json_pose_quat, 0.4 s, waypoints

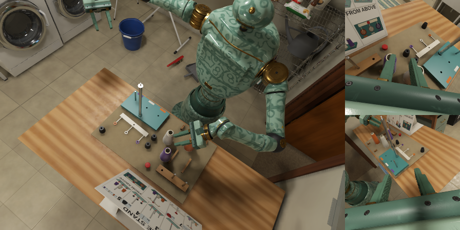R 536 -437 335, 29 77 -58, 94 -35 0, 50. L 598 144 172, 64 -51 -58, -62 -78 1, 30. Base. Camera 919 269 994, -42 -24 -88, -71 69 15
{"right": {"position": [0.536, -0.437, 0.335], "rotation": [0.263, -0.729, -0.506, -0.379], "gripper": 0.050}, "left": {"position": [0.598, 0.144, 0.172], "rotation": [0.154, 0.838, -0.292, 0.434], "gripper": 0.030}, "base": [0.000, 0.000, 0.000]}

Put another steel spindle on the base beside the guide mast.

{"right": {"position": [0.537, -0.437, 0.335]}, "left": {"position": [0.672, 0.248, 0.140], "rotation": [0.122, 0.857, -0.231, 0.443]}}
